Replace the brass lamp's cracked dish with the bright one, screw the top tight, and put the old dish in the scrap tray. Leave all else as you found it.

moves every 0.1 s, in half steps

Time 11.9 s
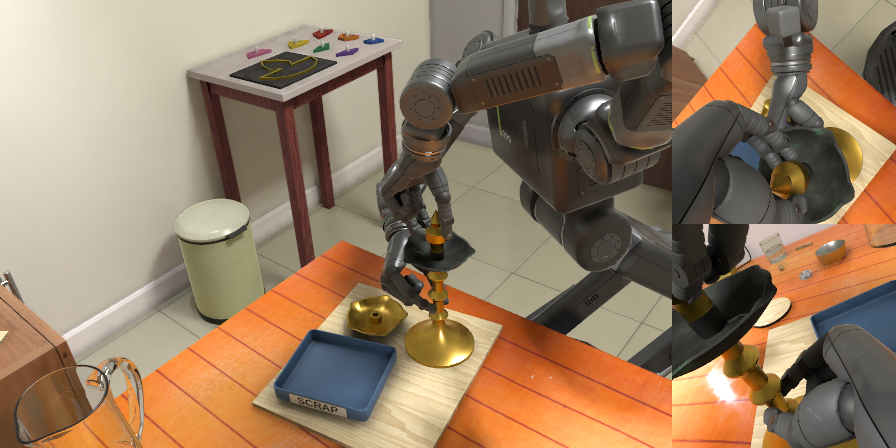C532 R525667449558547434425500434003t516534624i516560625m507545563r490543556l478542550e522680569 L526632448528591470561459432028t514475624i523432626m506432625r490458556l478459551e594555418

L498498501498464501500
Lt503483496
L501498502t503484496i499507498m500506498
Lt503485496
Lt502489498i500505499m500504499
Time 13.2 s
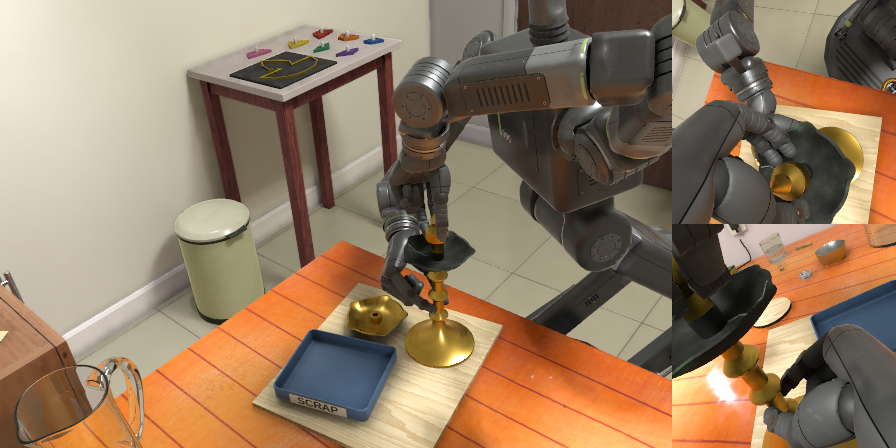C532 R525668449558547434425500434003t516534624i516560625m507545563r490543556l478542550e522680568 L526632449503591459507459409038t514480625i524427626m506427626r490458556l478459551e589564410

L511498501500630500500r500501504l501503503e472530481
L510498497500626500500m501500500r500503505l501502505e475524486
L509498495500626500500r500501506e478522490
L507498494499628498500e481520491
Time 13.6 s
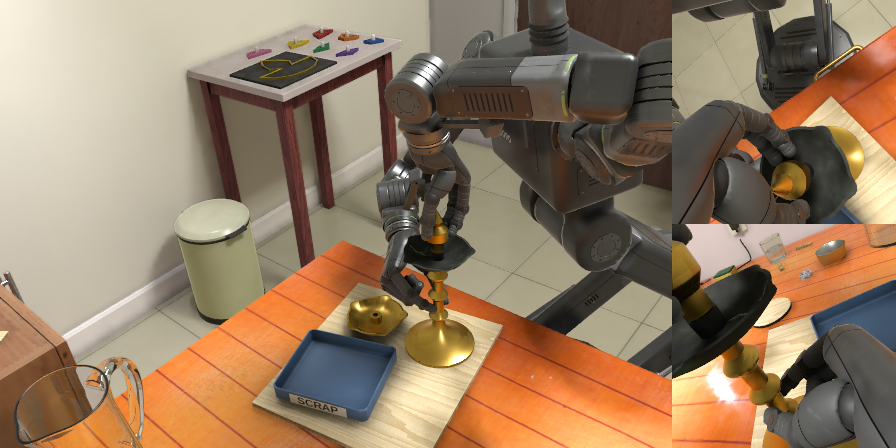C532 R525668449558547434425500434003t516534624i516560625m507545563r490543556l478542550e522680568 L527632448470591472434459437039t514480625i524426626m506426626r490460562l479461556e584570407

L504498493499630498500r500499503l500500502e485520490
L502498493500630500500r500500502
L500498494500630500500r500500502l500500502
L498498494500626500500e498522486
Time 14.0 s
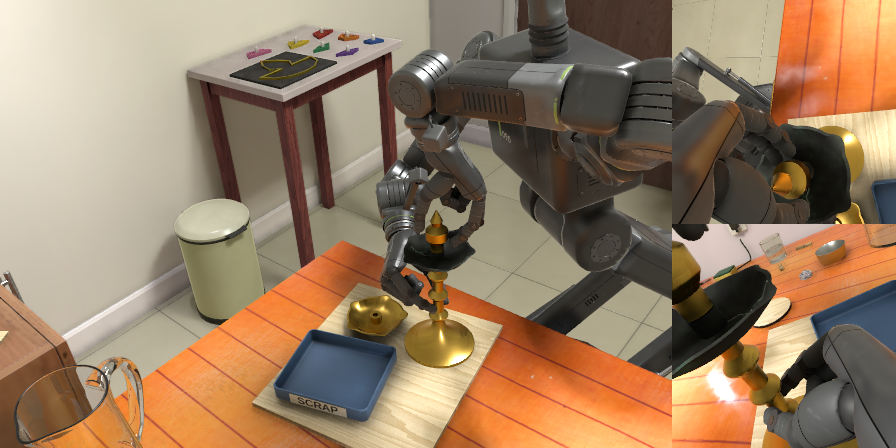C532 R525668449558547434425500434003t516534624i516560625m507545563r490543556l478542550e522680568 L527632448459591506410459514039t514480625i524426626m506426626r490460565l478461558e582574404

L496498495500626500500l500500501
L494498495500626500500
L493498498498630501500e508528483
L494498500498628501500
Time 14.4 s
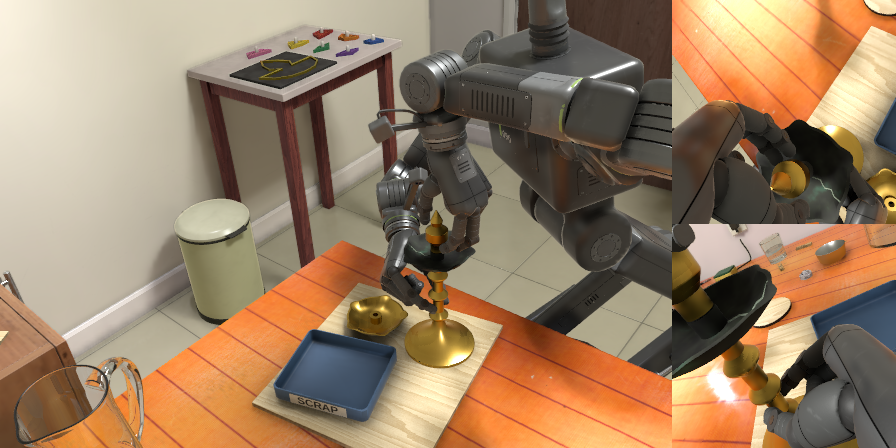C532 R525668449558547434425500434003t516534624i516560625m507545563r490543556l478542550e522680568 L526632447479591536454459579039t514480625i524426626m506426626r490460566l478461559e583579401

L492500500500628500500
L492498502500628500500e512534482
L493498504500628500500
L493498506498628501500
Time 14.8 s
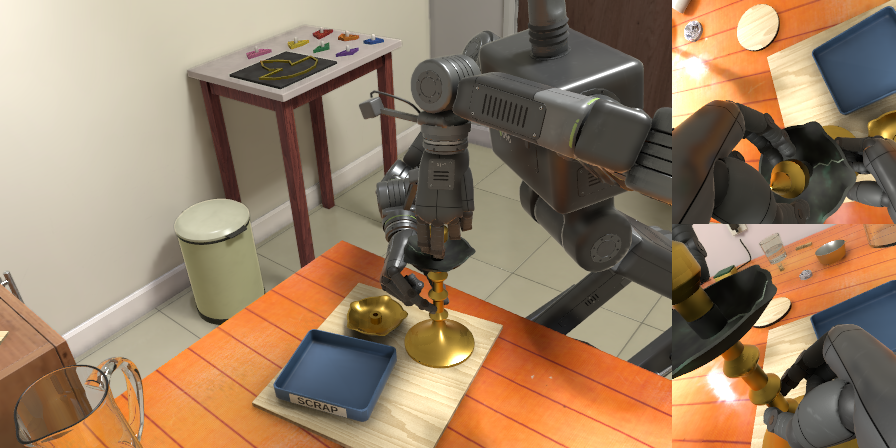C532 R525668449558547434425500434003t516534624i516560625m507545563r490543556l478542550e522680568 L526632447515591539532459585039t514480625i524426626m506426626r490460566l478461559e585585398

L494498508498628501500
L495498512500630500500e505526488
L497498511500628500500e499528490
L499498511501624502500e498524492
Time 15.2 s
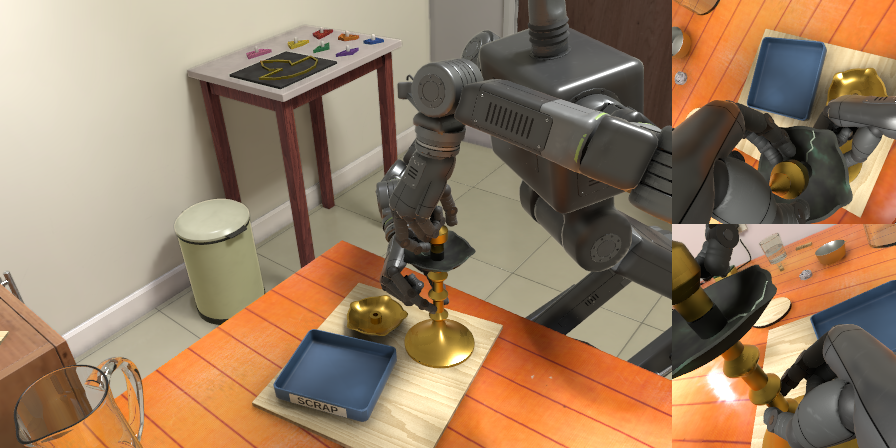C532 R525668449558547434425500434003t516534624i516560625m507545563r490543556l478542550e522680568 L526632448539591512587459528039t514480625i524426626m506426626r490460566l478461559e586590396

L501498510501610502500e496518495
L503498510500592500500
L504498505500554500500
hold
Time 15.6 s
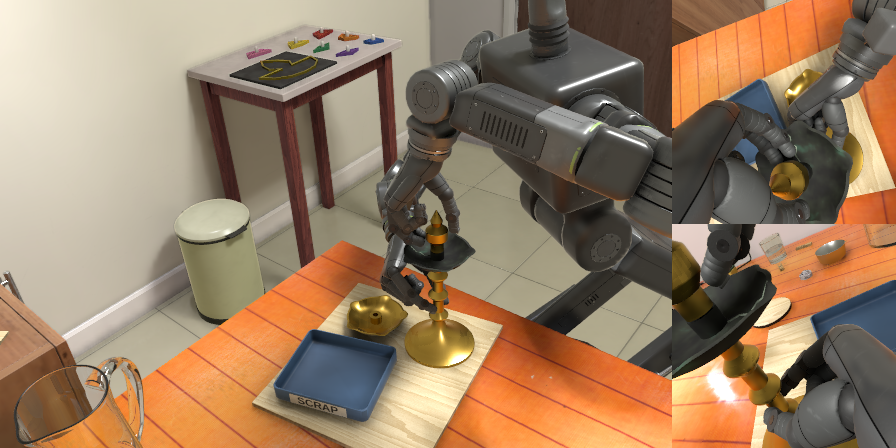C532 R525668449558547434425500434003t516534624i516560625m507545563r490543556l478542550e522680568 L526632448539591487587459472039t514480625i524426626m506426626r490460566l478461559e585592396

hold
Rt499518493r500501500 L501498502500500500500
hold
hold
L502498501500494500500t501494500i500506500m500506500
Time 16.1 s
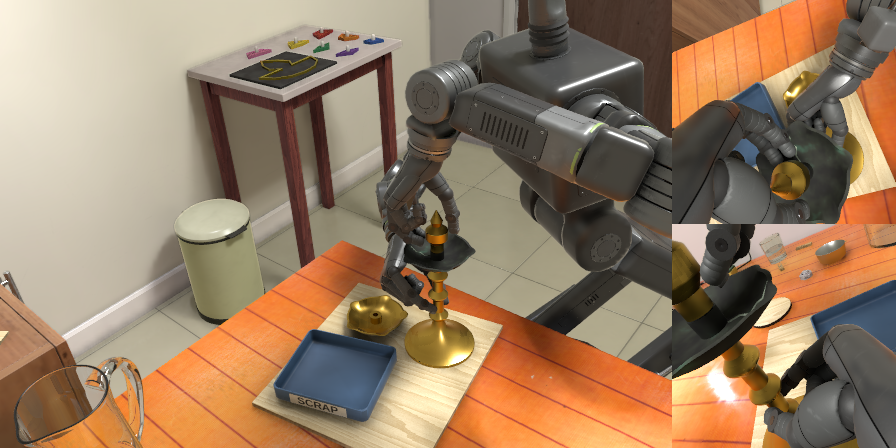C532 R525668449558547434425500434003t516534624i516560625m507545563r490543556l478542550e522680568 L526632448539591487587459471039t514480625i524426626m506426626r490460566l478461559e585592395

L502498501500484500500
L502498499500458500500t501497499i500501499m500502499
L501498498500432500500t501493498i500502499m500503498r500500499
L503498495500404500500t501488497i499505499m500505498r500500497l501499498e507492502
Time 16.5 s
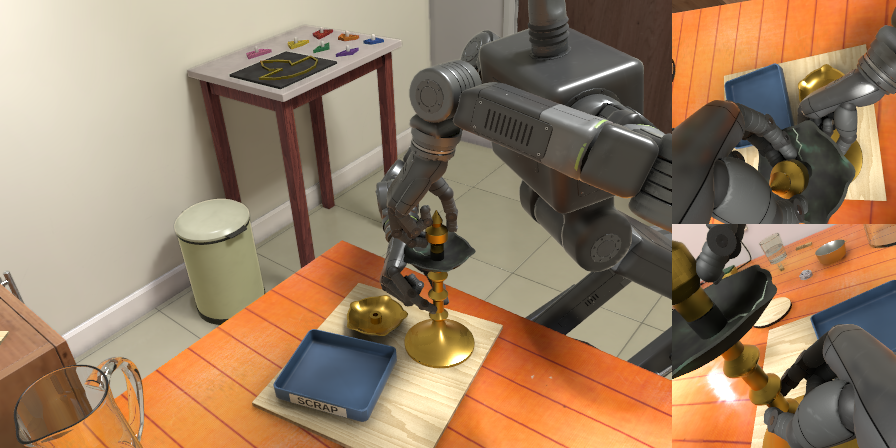C532 R525667449558547434425500434003t516534624i516560625m507545563r490543556l478542550e522680568 L526633448541591501591459502031t515476624i524430625m507430625r490460565l478461559e586591396

L503496495498386501500t502485497i499507499m499508498
L505496494498374501500t502487497r500500497l501499497
L507498494500372500500i499507498r500500497e495478512
L509498495500372500500l500500498e494482508
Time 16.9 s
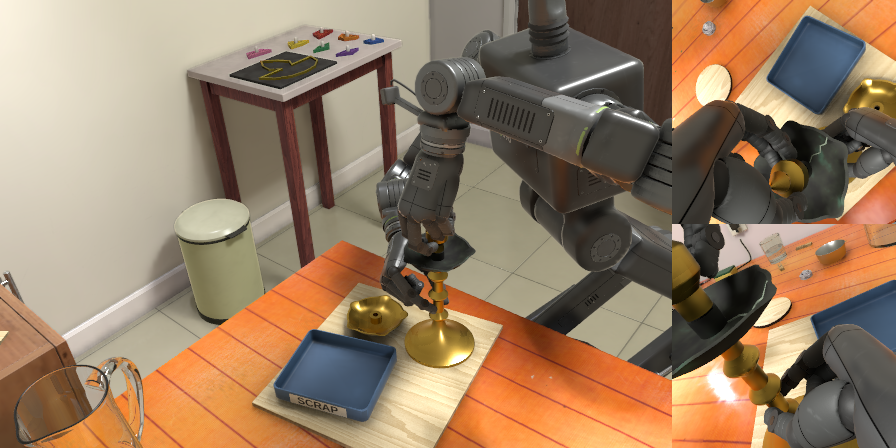C532 R525668449558547434425500434003t516534624i516560625m507545563r490543556l478542550e522680568 L526632448526591532558459570029t515474624i524431625m506430625r490460561l479460556e587587397

L510498497499374498500t501488497r500500497l500500498e489476512
L510496499499372498500l500500498e489470513
L511496501500372500500e488470516
L511498503498372501500t500487497r500499497l500499498e488470516
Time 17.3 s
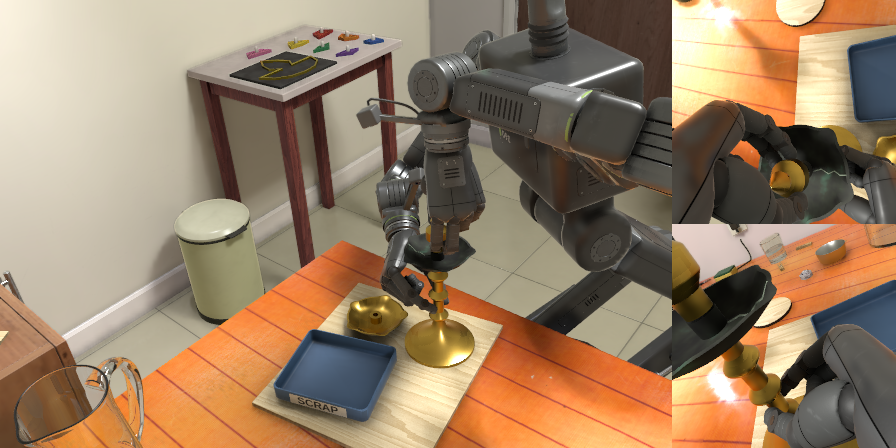C532 R525667449558547434425500434003t515534624i516560625m507545563r490543556l478542550e522680568 L526632447492591540482459589029t516474624i524431625m506431625r490460559l479460554e584582399

L512498505500372500500e488472518
L510498507499372498500e490472517
L509498510499374498500t499487497m500507498r500499499l500499498e492476515
L508496512500374500500e496476514
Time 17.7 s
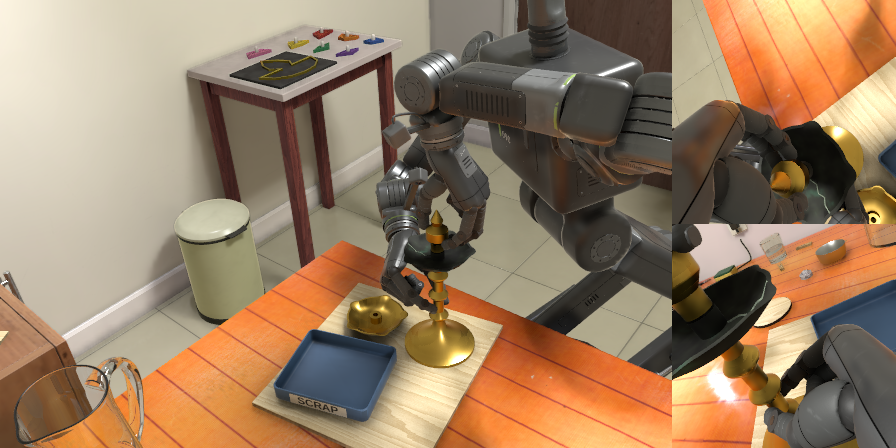C532 R525667449559547434425500434003t515534624i516560625m507545563r490543556l478542550e522680568 L527632448464591519420459543029t515475624i524431625m506431625r490458557l478458551e582576403

L508496512500372500500e499478513
L504498513500372500500r499499499e503480512
L502498514500372500500e507482510
L498496513502372499500e513484509
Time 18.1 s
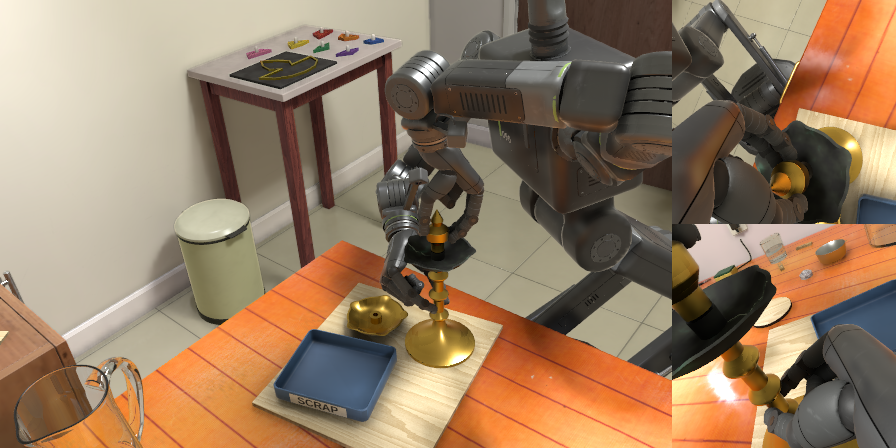C532 R525668449559547434425500434004t515534624i516559625m507545563r490543556l478542550e522680568 L527632448463591484416459465029t515475624i523432625m506431625r490457556l478458550e582572406

L497496511502372501500e517482510
L495498512501372502500e521482508
L493498510501374502500e524480510
L490498509501374502500e526480511
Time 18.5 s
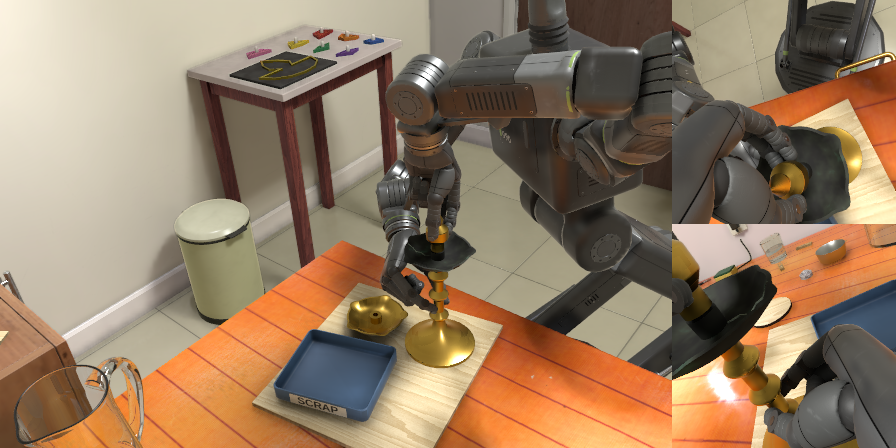C532 R525667449558547434425500434004t515534624i516560625m507545563r490543556l478542550e522680568 L527632448489591460474459413029t513475624i523432625m506431625r490457556l478458550e586568408

L489496505501374502500e529474515
L490496503501374502500e533470520
L490496501501374502500
L491498498501390502500
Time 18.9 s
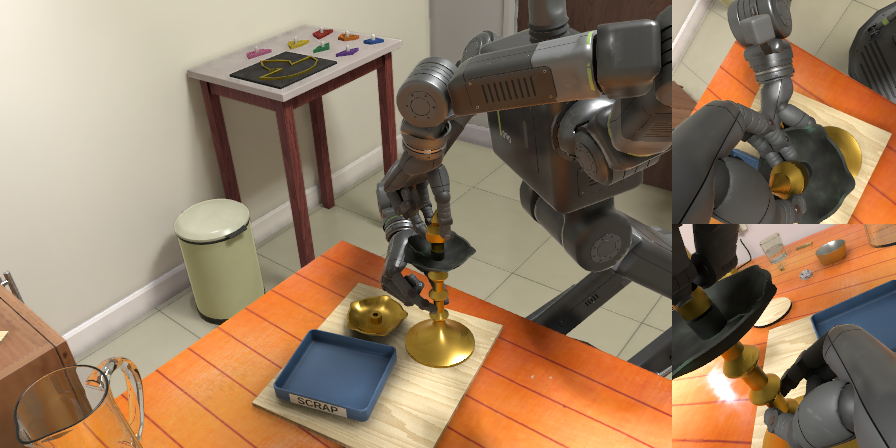C532 R525668449558547434425500434003t515534624i516560625m507545563r490543556l478542550e522680568 L526632449523591466550459424029t513475624i523432625m506431625r490457556l478458550e592561412

L493496498501412502500t503486497
L498496499501448502500
L498498501
hold
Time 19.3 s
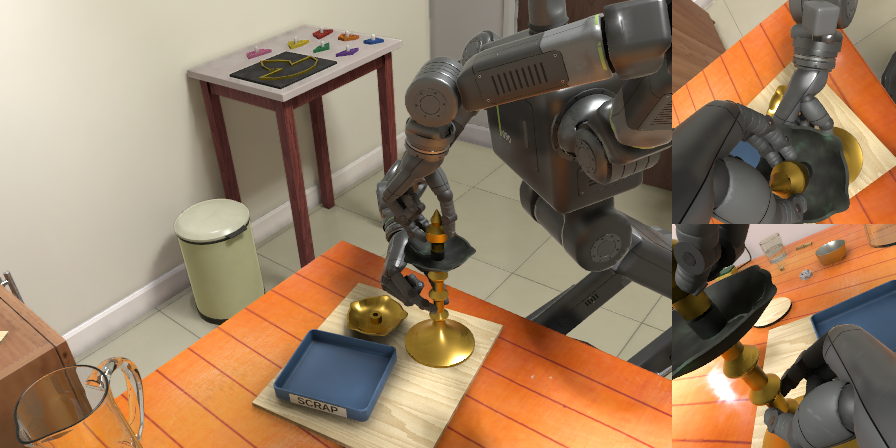C532 R525667449558547434425500434003t515534624i516560625m507545563r490543556l478542550e522680568 L526632448532591475571459443029t514475624i523432625m506431625r490457556l478458550e595556418

hold
L501498504500504500500t501490498i500505499m500505498
L501498504500512500500t500497500i500502500m500502500
L501498504500534500500t500501500i500499500m500499500
